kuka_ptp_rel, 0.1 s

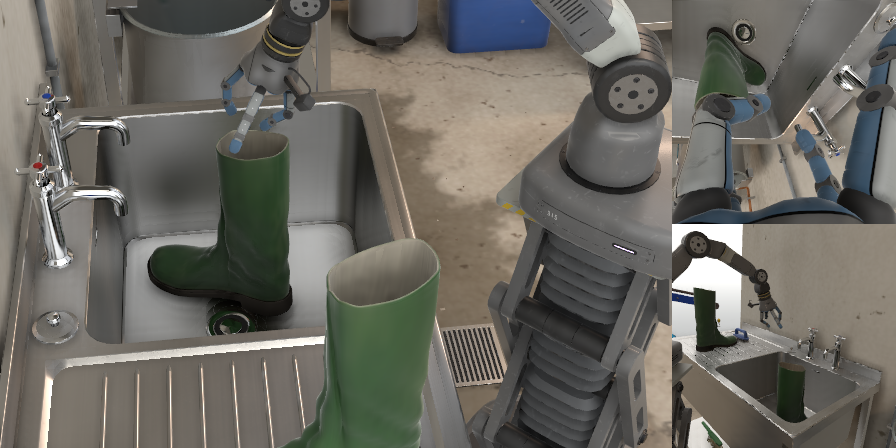R joints 56 35 82 -2 40 9, 315 -440 252, 20 -33 -92, 41 -83 38, 37, tips 0 -25 123, 90 0 114, 0 25 123, -92 0 112. Torso joints 377. Camera 1291 480 1207, -59 -46 -66, -62 79 0

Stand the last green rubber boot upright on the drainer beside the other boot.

PTP_REL {A1 2.37, A2 2.63, A3 -1.18, A4 0.05, A5 -2.44, A6 -0.88}
